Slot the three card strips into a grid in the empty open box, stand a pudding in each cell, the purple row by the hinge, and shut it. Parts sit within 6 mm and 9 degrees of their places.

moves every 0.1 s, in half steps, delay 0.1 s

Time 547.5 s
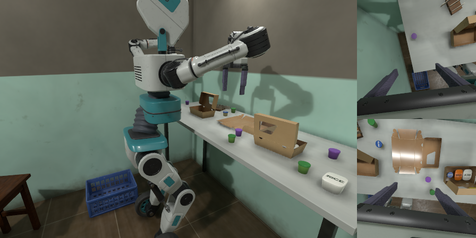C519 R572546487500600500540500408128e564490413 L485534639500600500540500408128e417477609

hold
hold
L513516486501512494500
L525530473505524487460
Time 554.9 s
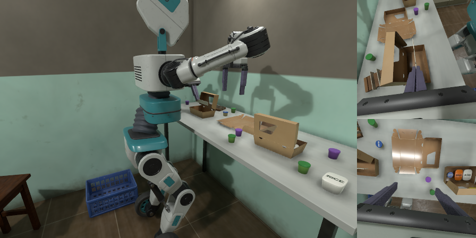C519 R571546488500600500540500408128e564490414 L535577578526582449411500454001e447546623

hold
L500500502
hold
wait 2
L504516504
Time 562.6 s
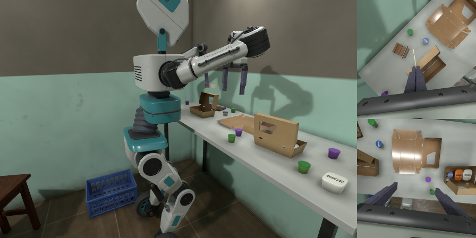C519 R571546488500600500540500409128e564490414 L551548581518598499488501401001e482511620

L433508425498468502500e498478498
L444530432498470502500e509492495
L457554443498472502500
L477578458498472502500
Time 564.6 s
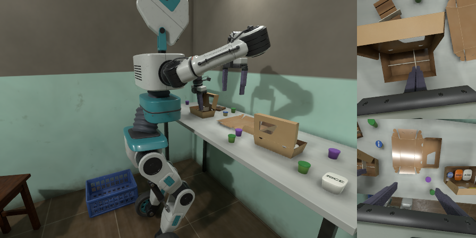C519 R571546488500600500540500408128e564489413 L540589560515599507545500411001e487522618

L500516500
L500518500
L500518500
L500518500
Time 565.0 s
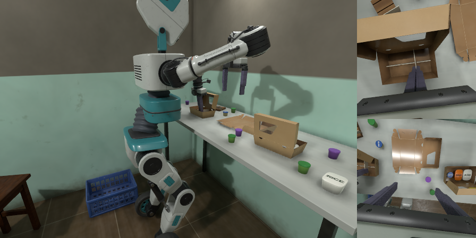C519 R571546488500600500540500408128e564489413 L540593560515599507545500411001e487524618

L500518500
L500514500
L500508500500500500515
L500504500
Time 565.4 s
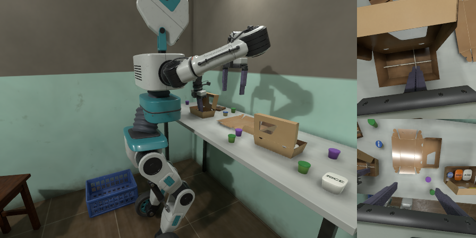C519 R571546488500600500540500408128e564489413 L540597560515599507545500411001e487526617

hold
hold
hold
hold
L500472500
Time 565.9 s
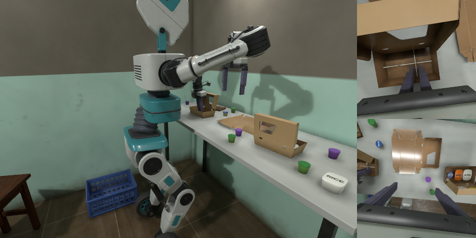C519 R571546488500600500540500408128e564489413 L540597560515599507545500411016e487526617

L500444500500502500500
L498420498500510500500
Re498500500 L496406496500520500504e496448504
L498398502500528500500
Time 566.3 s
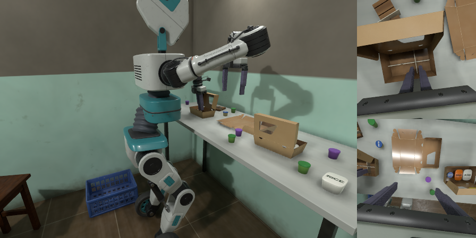C519 R571546488500600500540500408128e564489413 L539586560516598507542499409016e487521618

L503398512500532502500
L519408526500534502500
L532422536500536500500
L544438547500536500500
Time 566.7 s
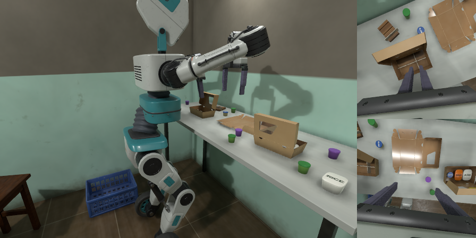C519 R571546488500600500540500408128e564489413 L541564563517599503519500402020e484511619

L551450555502536500500
L557464560502536500500
L560478562500536500500
L560496562500536498500
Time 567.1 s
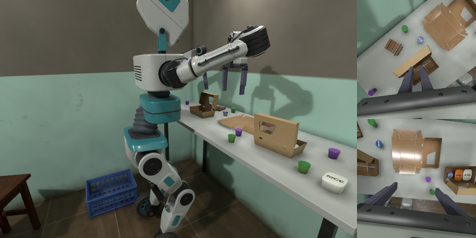C519 R571546488500600500540500408128e564489413 L552553574517599498492500400020e483508619

L560514562502536498500e515504492
L553538558502534498500
L546556553502534498500
L536576548502536498500
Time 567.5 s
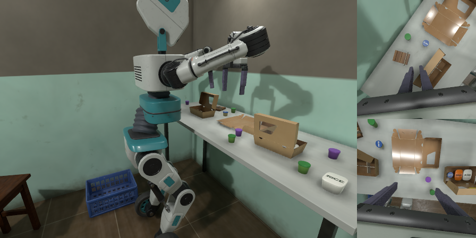C519 R571546487500600500540500408128e564489413 L564555588516599493465499406020e486510618

L529586543502536498500
L523588540502534498500
L518584534502530498500
L511570527502522500500
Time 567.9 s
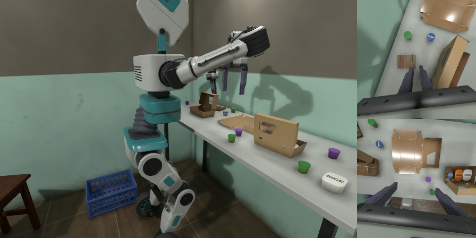C519 R571546488500600500540500408128e564489413 L571573598514598489442499419020e488519617

L508550519502516500500e505514495
L505526511
hold
hold
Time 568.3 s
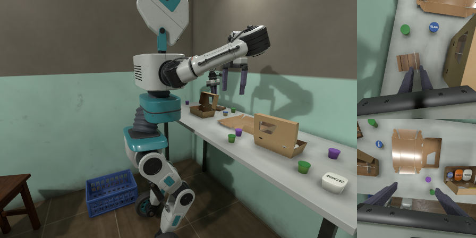C519 R571546488500600500540500409128e564489413 L573584602512599488432500427020e490523616

hold
hold
L502522498
L502544498500502498500
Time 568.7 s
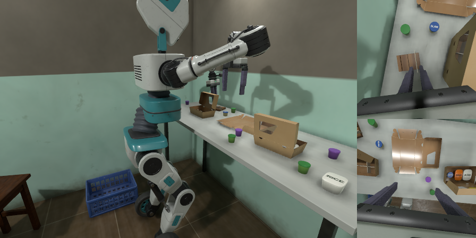C519 R571546488500600500540500408128e564489413 L573585602513599489432500427020e489523616

L500548500
L500538500
L500526500
L500514500
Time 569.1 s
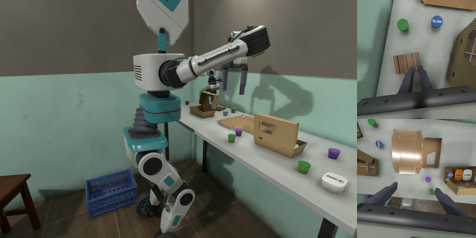C519 R571546488500600500540500408128e564489413 L573594602513598488431500427020e489527616

L500506500
hold
hold
L500500500500500500480
hold
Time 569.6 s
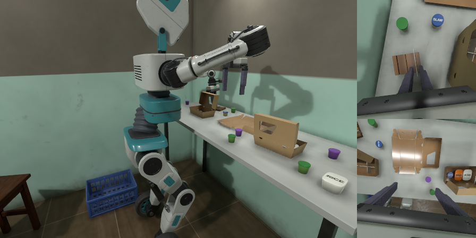C519 R571546488500600500540500408128e564489413 L573595602513598488431501427020e489528616

hold
hold
hold
hold
L500472500
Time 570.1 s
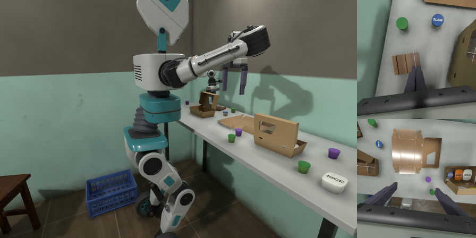C519 R571546488500600500540500408128e564489413 L573595602513598488431501427001e489528616

L498438500500496500500
L494410501500486500500e495456509
L490398501500476502500
L481392496500470502500
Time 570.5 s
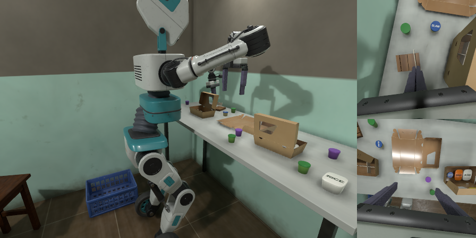C519 R571546488500600500540500408128e564489413 L572584602514598489435501424001e488523617

L470396487498468500500
L459406475498466500500
L447416464500466502500
L434432453500464502500e463466514
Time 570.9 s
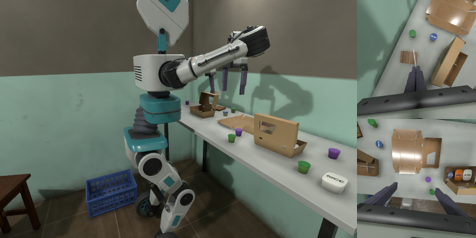C519 R571546488500600500540500408128e564489414 L566561599516598492455500411001e484514620

L425448444500462502500
L418468439498462502500
L414484438498464502500
L412500438498464502500
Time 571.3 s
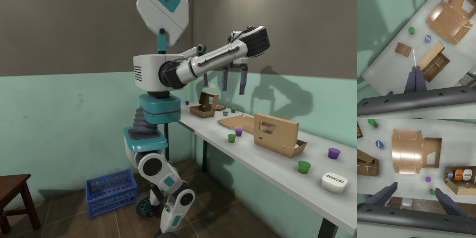C519 R571546488500600500540500408128e564490414 L550549587518598498482501402001e476508622

L414512438498462502500
L421532441498464502500e479494507
L429552448498466502500
L455572463498468502500
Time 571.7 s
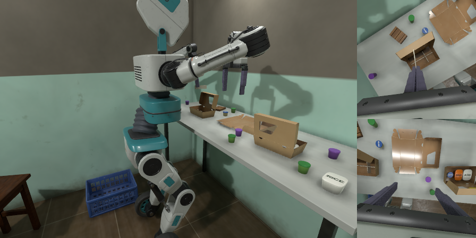C519 R571546488500600500540500408128e564489414 L532551574518598503510501401001e470507624

L483586478498470502500
L509592495498472502500
L527590507498474500500
L532574512498478500500
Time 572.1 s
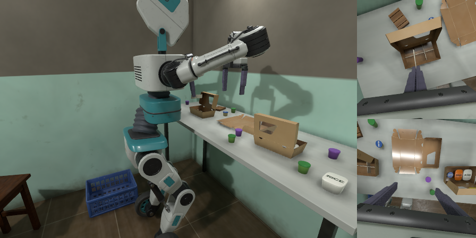C519 R571546488500600500540500408128e564489414 L527569569516598507534501406001e472513624

L528554513498484500500
L517528508500492498500
L506508501
hold
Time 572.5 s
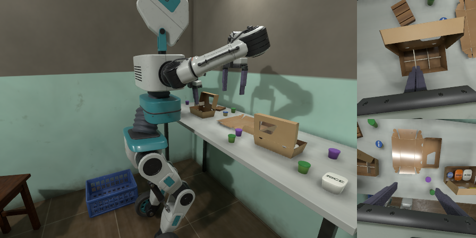C519 R571546488500600500540500408128e564489413 L533581572515599508545500411001e474519624

hold
L502516502
L506530503
L504534504500502502500
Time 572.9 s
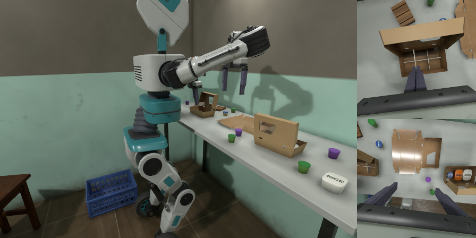C519 R571546487500600500540500408128e564489413 L533582572516598508545500411001e474519624

L502530502
L500524500
L500518500
L500516500
